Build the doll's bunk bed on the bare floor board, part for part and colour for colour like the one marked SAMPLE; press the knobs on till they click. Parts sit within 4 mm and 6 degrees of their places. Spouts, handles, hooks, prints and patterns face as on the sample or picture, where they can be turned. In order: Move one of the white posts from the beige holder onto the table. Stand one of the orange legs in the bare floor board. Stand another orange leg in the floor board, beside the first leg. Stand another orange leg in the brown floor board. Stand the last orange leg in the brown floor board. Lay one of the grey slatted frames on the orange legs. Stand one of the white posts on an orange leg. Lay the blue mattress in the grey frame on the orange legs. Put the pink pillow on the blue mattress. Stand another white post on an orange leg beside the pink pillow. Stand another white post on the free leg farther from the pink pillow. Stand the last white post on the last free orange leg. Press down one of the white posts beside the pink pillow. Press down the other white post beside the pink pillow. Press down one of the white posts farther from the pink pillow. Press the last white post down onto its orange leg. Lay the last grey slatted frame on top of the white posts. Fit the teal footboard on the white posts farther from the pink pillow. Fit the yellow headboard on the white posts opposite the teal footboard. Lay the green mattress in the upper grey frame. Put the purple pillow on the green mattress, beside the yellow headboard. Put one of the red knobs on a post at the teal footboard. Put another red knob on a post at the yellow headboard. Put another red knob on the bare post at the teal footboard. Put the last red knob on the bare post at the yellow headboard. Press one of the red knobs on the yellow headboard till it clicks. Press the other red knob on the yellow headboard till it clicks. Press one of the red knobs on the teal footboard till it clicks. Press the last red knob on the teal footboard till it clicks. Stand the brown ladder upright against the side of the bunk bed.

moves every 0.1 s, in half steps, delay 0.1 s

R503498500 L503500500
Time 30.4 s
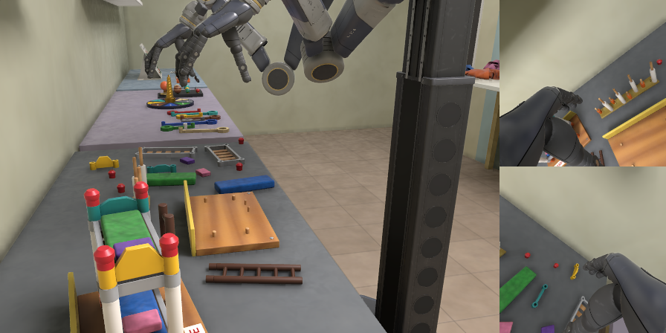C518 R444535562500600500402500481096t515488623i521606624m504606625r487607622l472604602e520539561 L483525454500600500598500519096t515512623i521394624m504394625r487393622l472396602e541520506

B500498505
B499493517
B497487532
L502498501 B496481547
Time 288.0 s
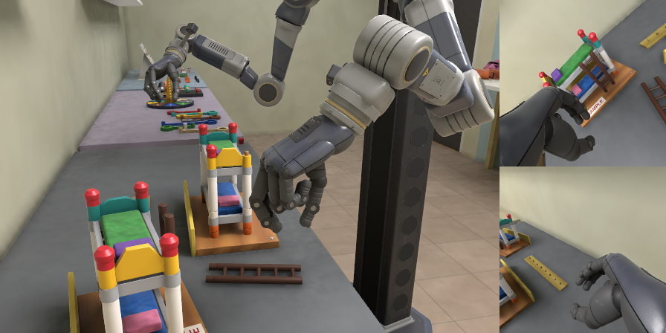C518 R441551558518582446413488452028t515525624i524569625m506568625r491540566l479539560e518551586 L511561377500600500599500516025t515473624i523433626m507433625r490460566l479461559e587534431

R522546694529544525500e550514479
R549548685532542518500e547510477
R570546672535540509500e542506476
R586544654536536502500e538504475
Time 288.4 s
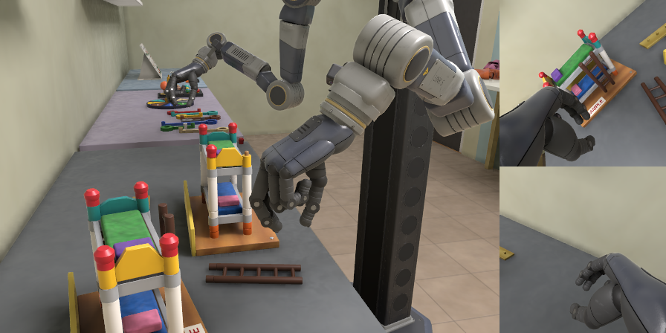C518 R450563599493593463404484479028t515525624i524569625m506568625r491540566l479539560e529553580 L511561377500600500599500516025t515473624i523433626m507433625r490460566l479461559e587534431

R598542635534532498500e532504475
R603538613532528493500
R603532595528524490500
R596524575523520488500
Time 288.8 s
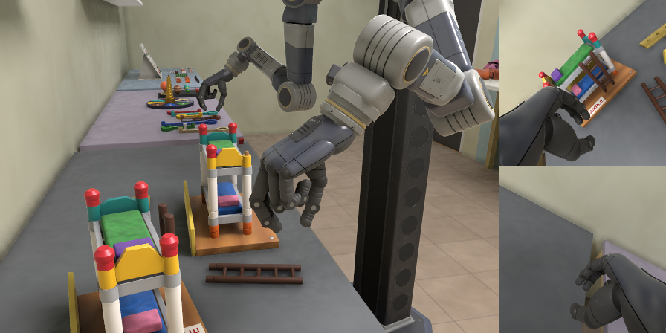C518 R472572624492599486400491498028t515525624i524569625m506568625r491540566l479539560e536554575 L511561377500600500599500516025t515473624i523433626m507433625r490460566l479461559e587534431

R586518559520516489500
R573514544516512490500
R556510533511508491500
R537508521507506492500
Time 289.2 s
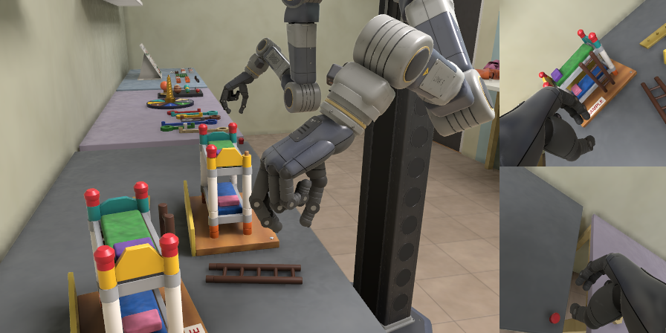C518 R489575635498600498400499507028t515525624i524569625m506568625r491540566l479539560e538554572 L511561377500600500599500516025t515473624i523433626m507433625r490460566l479461559e587534431

R519504511
hold
hold
hold
hold
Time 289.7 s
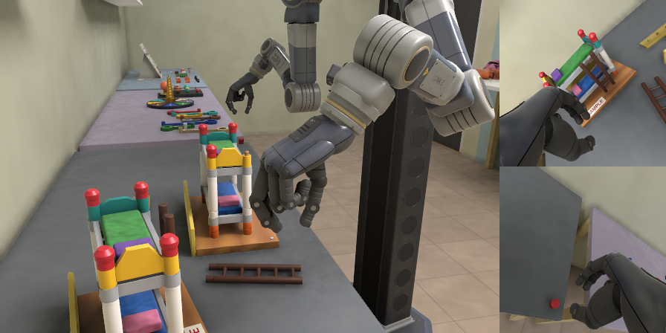C518 R491576636500600500400500508028t515525624i524569625m506568625r491540566l479539560e538554571 L511561377500600500599500516025t515473624i523433626m507433625r490460566l479461559e587534431

R500500500
hold
R500500500
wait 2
R502518501t500498500i500502500m500502500
R502538501502500501500
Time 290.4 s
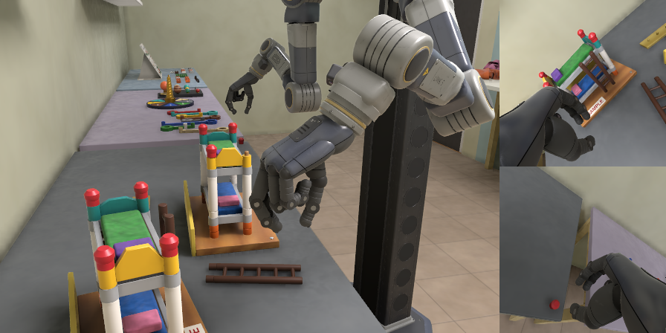C518 R491577636500600500400500508029t515525624i524569625m506568625r491540566l479539560e539554571 L511561377500600500599500516025t515473624i523433626m507433625r490460566l479461559e587534431

R502558501
R503568503
R502562501
R502546501
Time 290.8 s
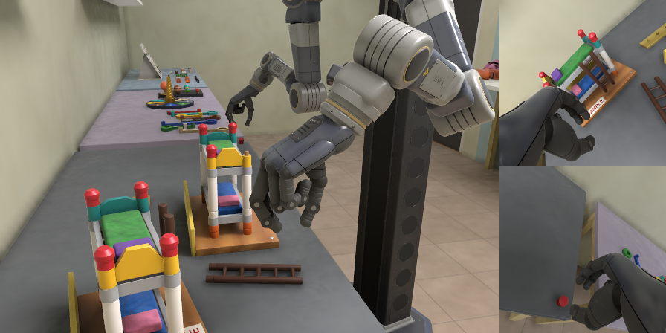C518 R491590636500600500400500508032t515523624i524570626m506570625r491540566l479539560e543553567 L511561377500600500599500516025t515473624i523433626m507433625r490460566l479461559e587534431

R500524503
hold
R502500501
hold
hold
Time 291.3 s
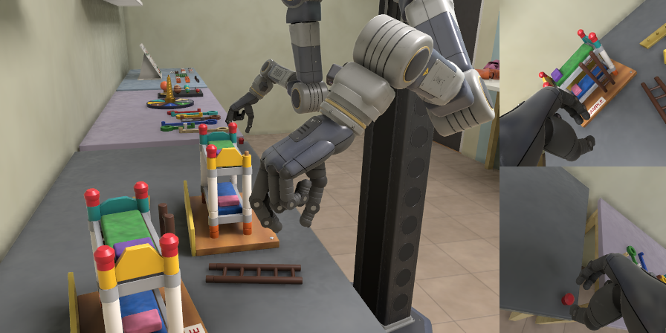C518 R491594636500600500400500508032t515523624i524570626m506570625r491540566l479539560e543553567 L511561377500600500599500516025t515473624i523433626m507433625r490460566l479461559e587534431

hold
R502510501
R503522500498502499500
R503528500
R503528500
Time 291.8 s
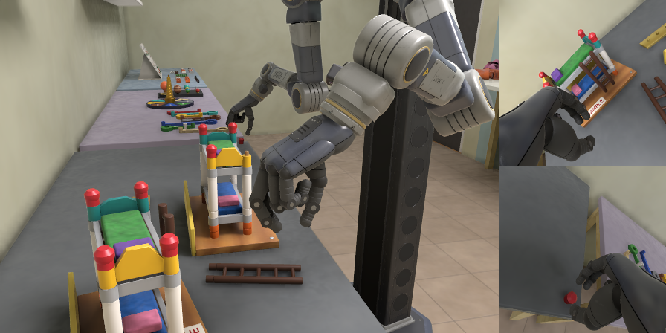C518 R491597636500600500400500509032t515523624i524570626m506570625r491540566l479539560e544553566 L511561377500600500599500516025t515473624i523433626m507433625r490460566l479461559e587534431

R503524500
R502520501
hold
hold
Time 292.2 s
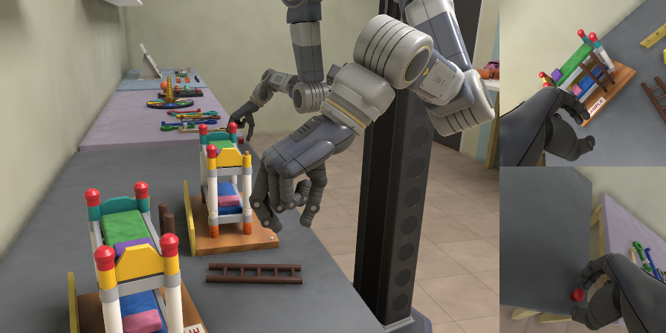C518 R491602636500600500400500509032t515523624i524570626m506570625r491540566l479539560e544553566 L511561377500600500599500516025t515473624i523433626m507433625r490460566l479461559e587534431

R502500501
Rt500509500i500491500m500492500
Rt500503500i500497500m500499500
Rt501506499i500497499m500498499r499501499l500500498
Rt500504500i500494500m500495500r499501500l500500499
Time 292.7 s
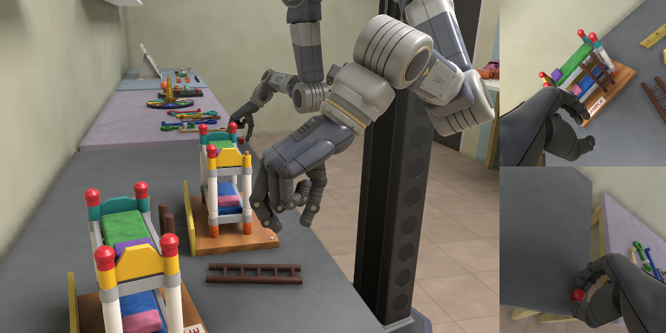C518 R491602636500600500400500509022t515528624i524565626m506566625r491540566l479539560e544553566 L511561377500600500599500516025t515473624i523433626m507433625r490460566l479461559e587534431

Ri500495500m500496500l499500500
Rr500500501l500500501
Rt500498500i500499500m500495500
Rt501503499i500497499m500498500l501500500
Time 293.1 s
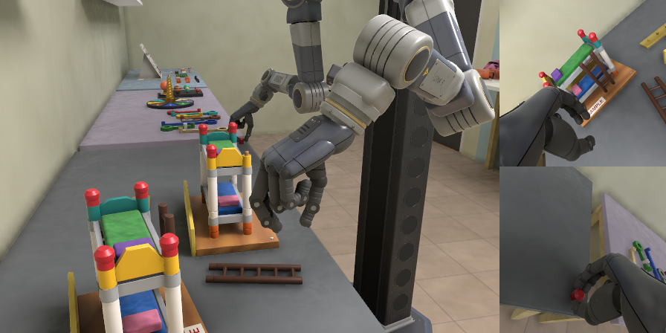C518 R491602636500600500400500509017t515531625i524562626m506563625r490540566l478539559e544553566 L511561377500600500599500516025t515473624i523433626m507433625r490460566l479461559e587534431

Rt501504498r500500497l501501498
Rt501507498i499497499l501500497
Rt500505499
Rr500500497l500500498
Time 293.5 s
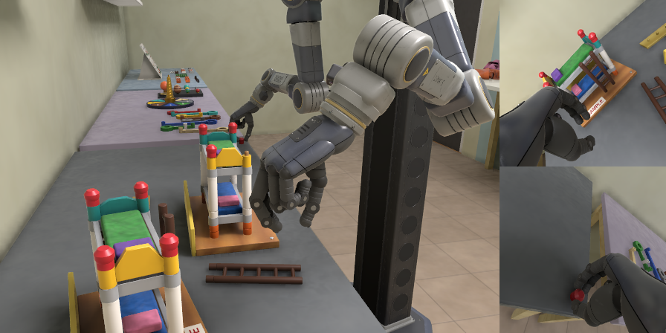C518 R491602636500600500400500509015t515531624i524561625m506562625r490540564l479539557e544553566 L511561377500600500599500516025t515473624i523433626m507433625r490460566l479461559e587534431

Ri500497499m500498499l500501498
Rt501505499r500501498
Rr500501498l500501498
hold
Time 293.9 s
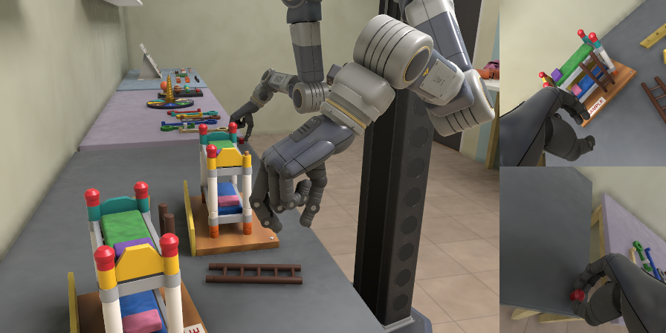C518 R491602636500600500400500509015t515531624i524561625m506562625r490541561l479540555e544553566 L511561377500600500599500516025t515473624i523433626m507433625r490460566l479461559e587534431

Re510500504
hold
Re516498506
hold
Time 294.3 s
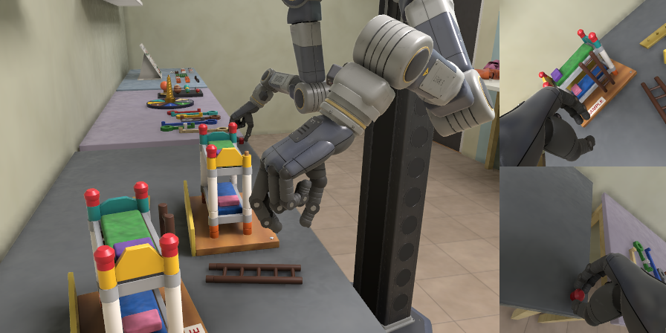C518 R491602636500600500400500509015t515531624i524561625m506562625r490541560l478541554e546553567 L511561377500600500599500516025t515473624i523433626m507433625r490460566l479461559e587534431

Re520498507
R502500501e526498509
Re526496509
Re525496511
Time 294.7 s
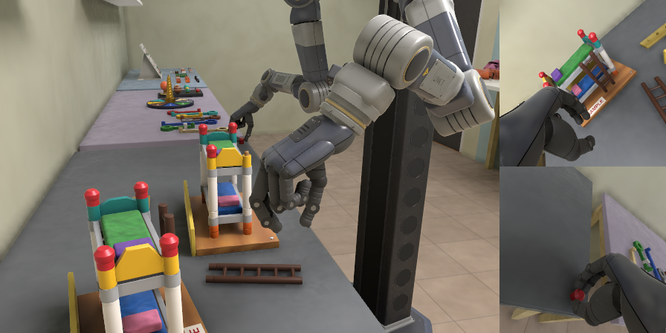C518 R491601636500600500400500509015t515531624i524561625m506562625r490541560l478541554e551552569 L511561377500600500599500516025t515473624i523433626m507433625r490460566l479461559e587534431

Re531494513
Re535494517
R502502501e538492520
Re543488524
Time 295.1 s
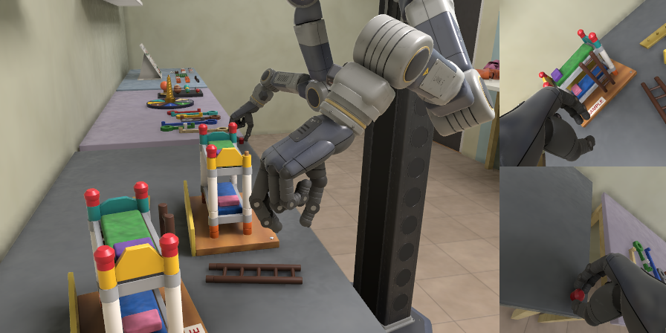C518 R491601636500600500400500509015t515531624i524561625m506562625r490541560l478541554e558551572 L511561377500600500599500516025t515473624i523433626m507433625r490460566l479461559e587534431

Re548484531
R502492501e542484528
R502476501
R500454494500498500500
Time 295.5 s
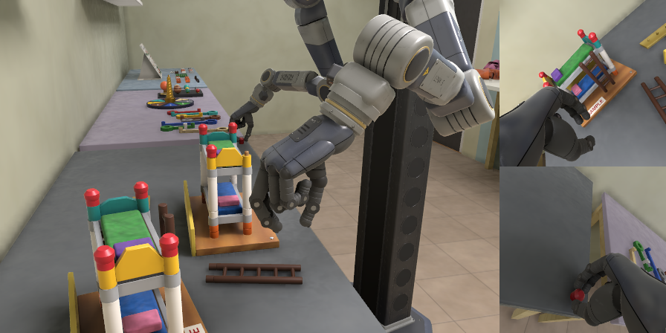C518 R491600636500600500400500509015t515531624i524561625m506562625r490541560l478541554e566548578 L511561377500600500599500516025t515473624i523433626m507433625r490460566l479461559e587534431

R501432480500494500500
R503424460500486500500
R504432435500478500500
R502446415500472500500t501506499m500498499r500501499
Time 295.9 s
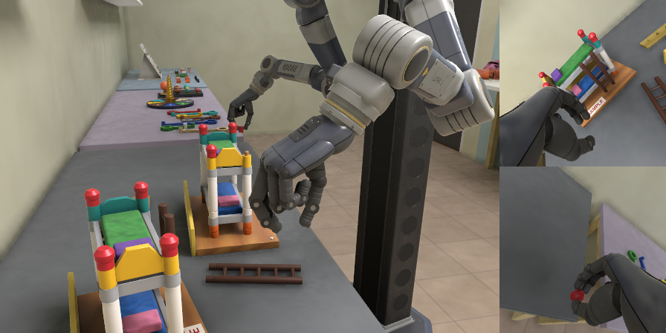C518 R491586629500600501400500501015t515531624i524561625m506562625r490541560l478541554e572545578 L511561377500600500599500516025t515473624i523433626m507433625r490460566l479461559e587534431

R503460402497468500500t501507499i499496500m500497499l500500499
R504470398497466500500i499496499r500501498e563458522
R504472398500466500500e567450539
R504472398500466500500l500501499e545460534
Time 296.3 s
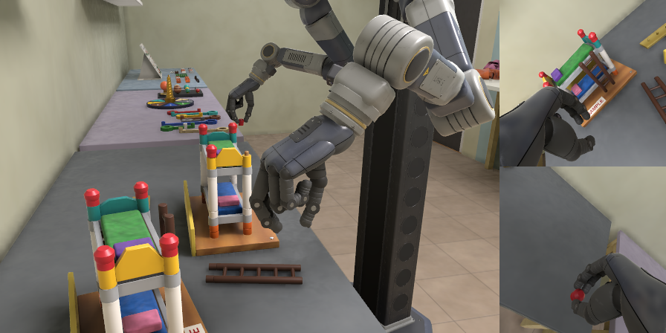C518 R492577607501600501403501478015t515531625i524561626m507562625r490542559l478541553e585537582 L511561377500600500599500516025t515473624i523433626m507433625r490460566l479461559e587534431

R504472398497466500500t501506498i499497499
R503470396497466500500t501507498
R501470398498466499500i499496499
R501470398497466500500t500505499i500497499m500498499
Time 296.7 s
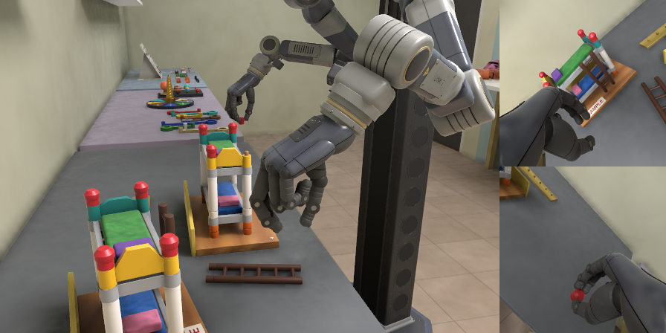C518 R493571584500600501411501453015t515532624i524561625m507562625r490542558l478542552e588533587 L511561377500600500599500516025t515473624i523433626m507433625r490460566l479461559e587534431

R503472399499466502500r500500501l501499501
R504472398500466500500
R504470398498466499500
R504470398497468500500
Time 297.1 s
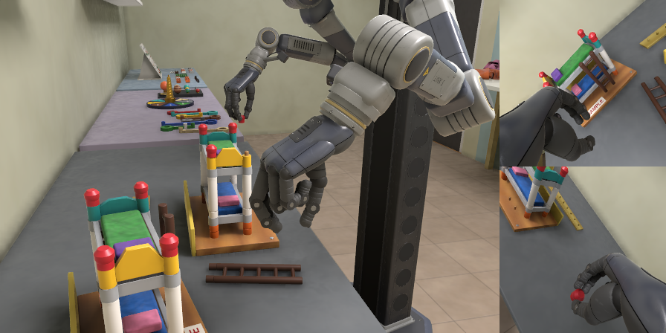C518 R493565561500600501426501432015t515531624i524561625m507562625r490542559l479541553e580538593 L511561377500600500599500516025t515473624i523433626m507433625r490460566l479461559e587534431

R503470399497468500500
R504470398500466500500
R504470398500466500500
R504470398498466499500
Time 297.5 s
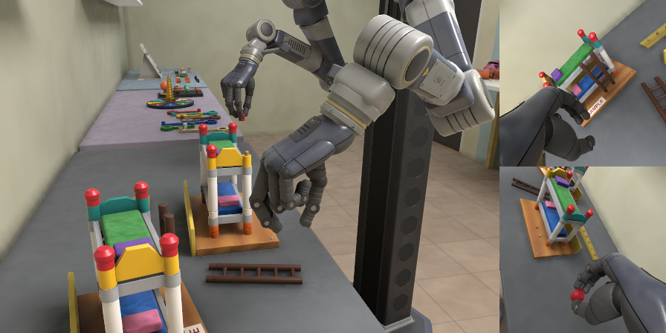C518 R494559542500600501443501418015t515531624i524561625m507562625r490542559l479541553e565546593 L511561377500600500599500516025t515473624i523433626m507433625r490460566l479461559e587534431

R503470399498466499500
R503468396497466500500
R503468396497466500500
R504470398499466502500
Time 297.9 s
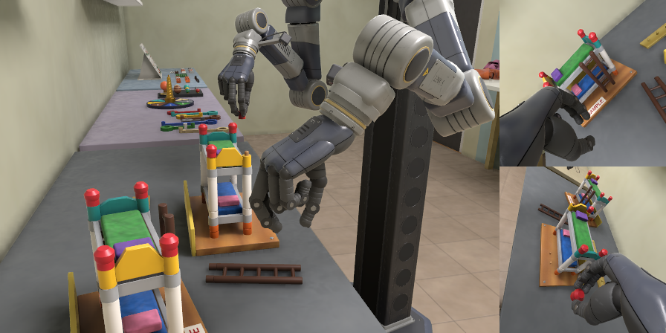C518 R494552516500600500469500405015t515531624i524561625m507562625r490542559l479541553e537554576 L511561377500600500599500516025t515473624i523433626m507433625r490460566l479461559e587534431

R503470399500466500500t502505499
R503468399498466499500t502506499
R503468399497466500500t502507498
R503470399497468500500t501508498i499496499m499496499
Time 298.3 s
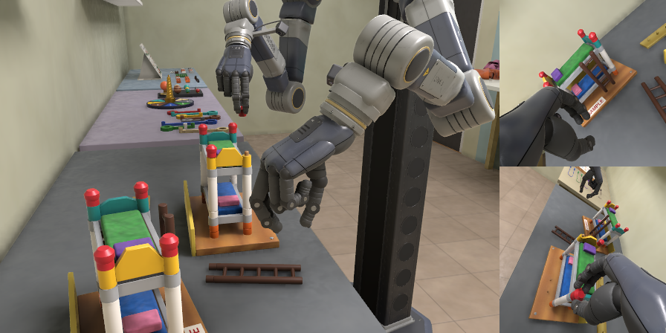C518 R495545493501600501494501400015t515531625i524561625m507562625r490542559l479541553e520550558 L511561377500600500599500516025t515473624i523433626m507433625r490460566l479461559e587534431

R504470398497468500500r500500499l500500499
R504468398497466500500
R503468399497466500500i499495499l500501499
R503476402497468500500
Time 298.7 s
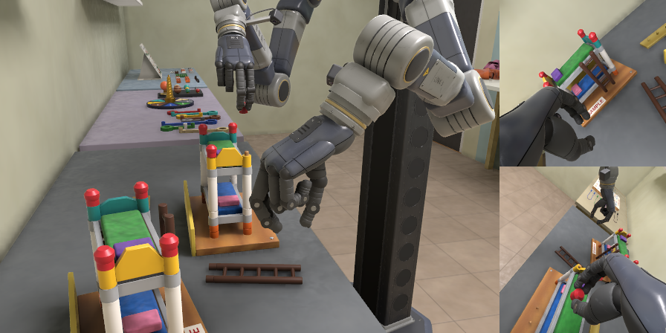C518 R496539470500600501520501402014t516532624i524561626m506561625r490542558l478541553e510539541 L511561377500600500599500516025t515473624i523433626m507433625r490460566l479461559e587534431

R502490409497470500500
R502510428497476500500
R501536450497484500500
R501552472497490500500
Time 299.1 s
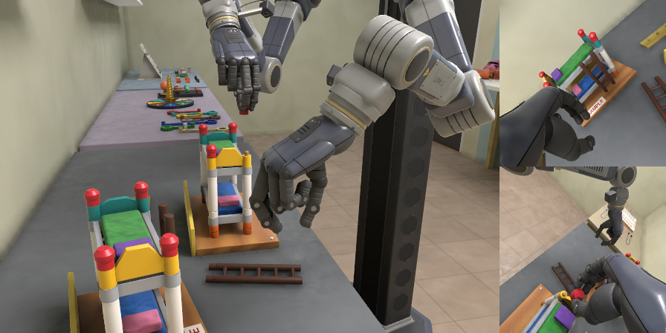C518 R496538453500600501538501408014t515532624i524561626m506561625r490542558l478541552e506531532 L511561377500600500599500516025t515473624i523433626m507433625r490460566l479461559e587534431

R501552490
R500538500t500506498i499496499m501498499
R500520503t499505499m501499499l500499501
R500508503r500500501
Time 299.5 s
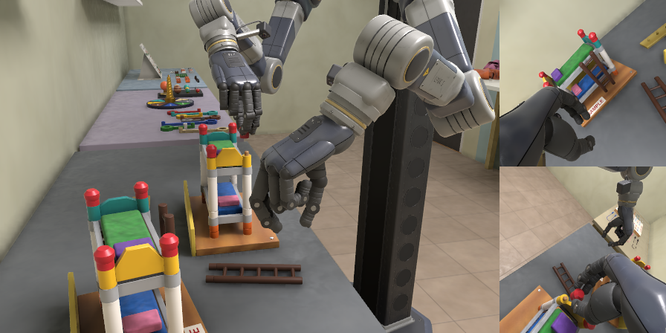C518 R496548449500600500542500409014t515532624i524561626m506561625r490542558l478541552e507533533 L511561377500600500599500516025t515473624i523433626m507433625r490460566l479461559e587534431

Rt500505499m500498499
Ri500497499
hold
hold
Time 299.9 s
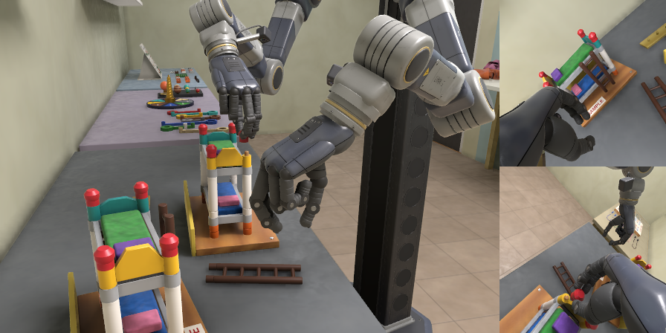C518 R496549449500600500542500409015t514531625i524560626m506562625r490542559l478541553e507533534 L511561377500600500599500516025t515473624i523433626m507433625r490460566l479461559e587534431

hold
hold
R505496504
Rt502506498i499497499r500500501l501500501
R502498504
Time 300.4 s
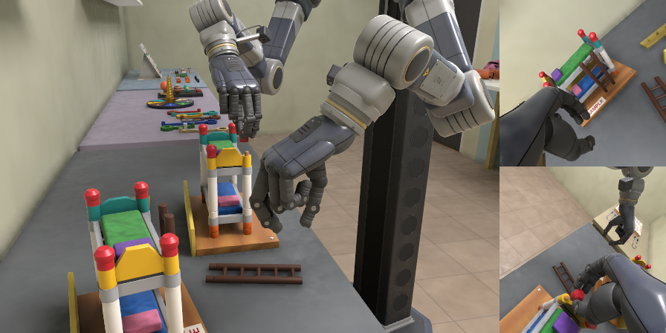C518 R496549449500600500542500409015t514531624i524560626m506562625r490542559l478540553e508533534 L511561377500600500599500516025t515473624i523433626m507433625r490460566l479461559e587534431

hold
hold
R503506503498500499500
R503512503496500499500
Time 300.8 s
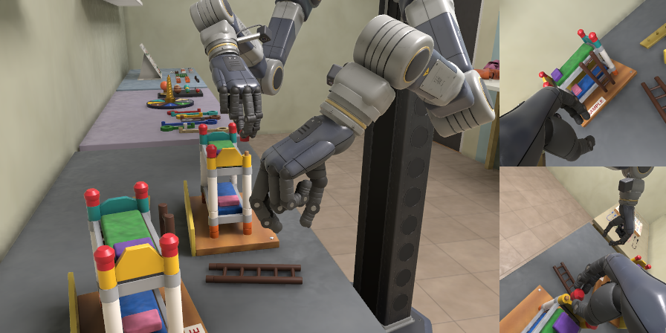C518 R496549449500600500542500409014t515532624i524561626m506562625r490542560l479540554e508534534 L511561377500600500599500516025t515473624i523433626m507433625r490460566l479461559e587534431

R502514504
R502514504497500500500
R503514503
R502512501
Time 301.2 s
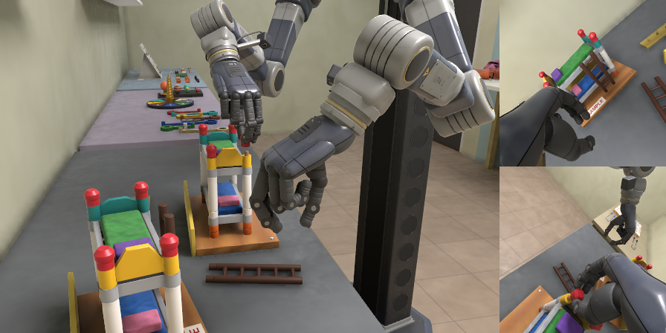C518 R497552449501600498542498409014t515532624i524561626m506562625r490542560l479540554e509535536 L511561377500600500599500516025t515473624i523433626m507433625r490460566l479461559e587534431

R500514503
R502514504
R502508504
hold
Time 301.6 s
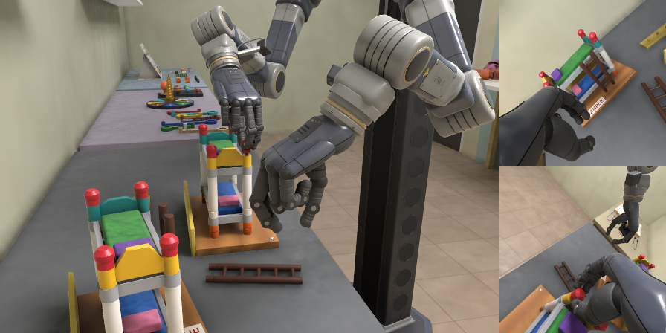C518 R497555449501600498542498409014t515532624i524561626m506562625r490542560l479540554e509536537 L511561377500600500599500516025t515473624i523433626m507433625r490460566l479461559e587534431

hold
Rt500504499i499497499m500498499
Rt500501500i500499500m500499500
Rt500499500i500501500m500501500
Rt500498500i500503500m500502500
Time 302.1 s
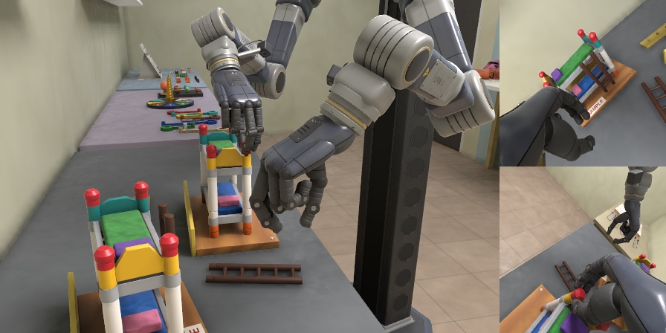C518 R497555449501600498542498409015t515531624i524561626m506562625r490542560l479540554e509536537 L511561377500600500599500516025t515473624i523433626m507433625r490460566l479461559e587534431

Rt500497500i500504500m500504500
Rt500496500i500505500m500505500
Ri500506500r500500502l500500502
Rt500497500i500504500m500503500l500499504
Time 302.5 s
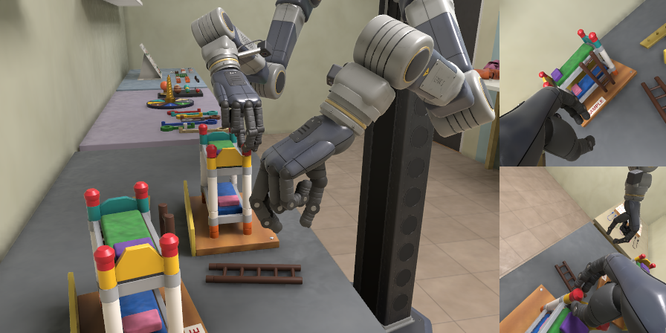C518 R497555449501600498542498409023t515527624i524566626m506566625r490542560l479540554e509536537 L511561377500600500599500516025t515473624i523433626m507433625r490460566l479461559e587534431

R500500503
Rr499500502l500499503
R500496503
R500482503r500500502
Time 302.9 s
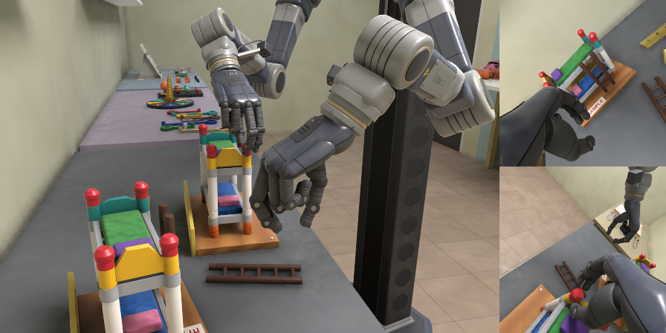C518 R497555449501600498542498409028t515525624i524569626m506568625r490542563l478539558e509536537 L511561377500600500599500516025t515473624i523433626m507433625r490460566l479461559e587534431

R500466503r500500502l501500501
R502458504
R503460503r500499501
R502476501r500499501
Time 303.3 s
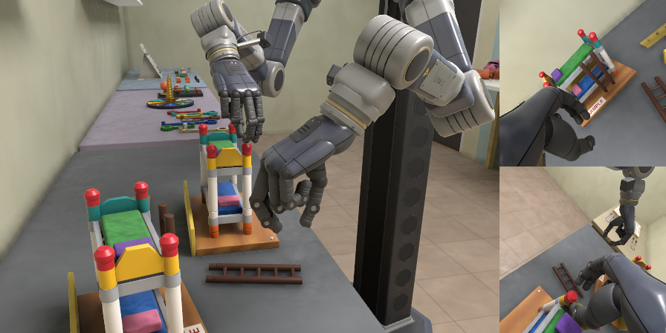C518 R497549449500600498542498409028t515525624i524569626m506568625r490542565l479539560e508534534 L511561377500600500599500516025t515473624i523433626m507433625r490460566l479461559e587534431

hold
R502498504r500499501
R502498504
hold
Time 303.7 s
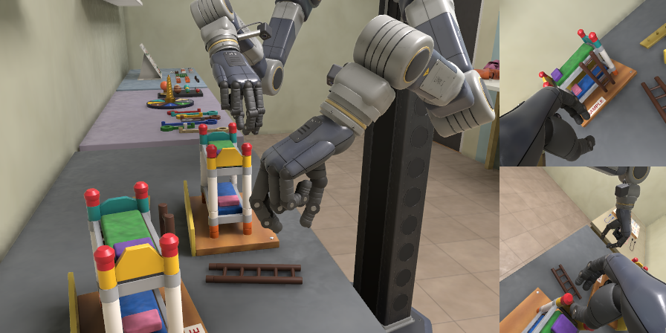C518 R497546449501600498542498409028t515525624i524569626m506568625r490540566l479539560e508533534 L511561377500600500599500516025t515473624i523433626m507433625r490460566l479461559e587534431

Rt515505500i500510501m500505502r500500501
Rt540525492i502534498m500522504r500500517l500499504
Rt551544477i502561482m499555498r496527548l496507528
Rt537559461i502560474m498571483r491578547l488539544
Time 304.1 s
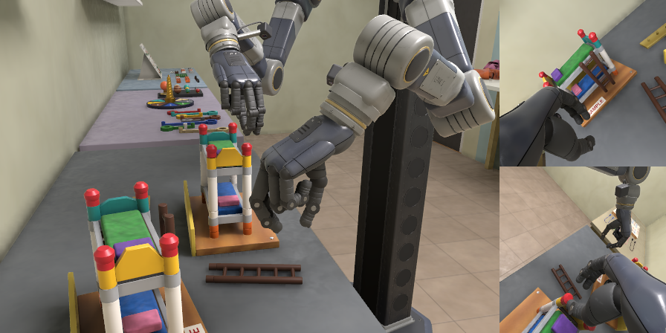C518 R497547449501600498542498409033t541537623i525589626m507581629r490539575l479539562e508533534 L511561377500600500599500516025t515473624i523433626m507433625r490460566l479461559e587534431

Rt504560455i500539476m498562473r493599518l479576526
Rt490539469i500517485r496577489l482575500
Rt490516487i500504496m499508493l492541490
Rt499498502i497494507m499494505r500510491l498512492
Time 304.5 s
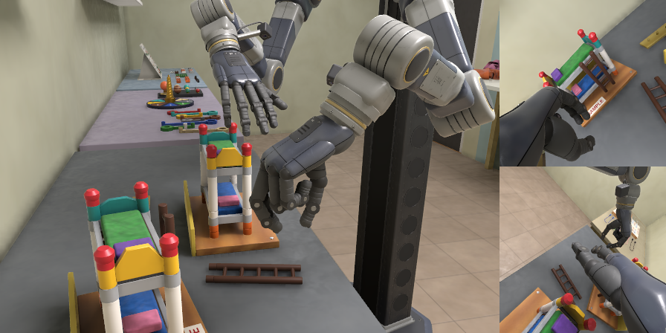C518 R497547449501600498542498409030t561601575i526640600m505652604r482636606l459613594e508533534 L511561377500600500599500516025t515473624i523433626m507433625r490460566l479461559e587534431

Rt498486510i491463525m499455522r501483510l500494504
Rt488472514i490430528m500411505r504430513l507465512
Rt474460508i494423517m502405469r507403481l516431496
Rt467457496i499442502m503437449r507422455l517432467
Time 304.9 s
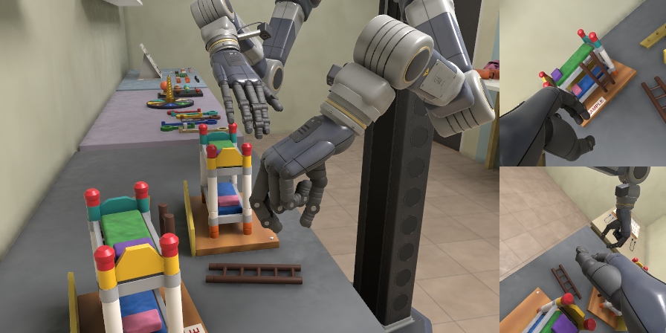C518 R497547449501600498542498409000t553583588i517593627m504584624r485596619l463595602e508533534 L511561377500600500599500516025t515473624i523433626m507433625r490460566l479461559e587534431

Rt475471492i502470496r504466452l508457457
Rt486483496i500489497
Rt495494498i500496499m500499496r500500492
R500498503498500499500t499498499i500496499r500500497l501501496
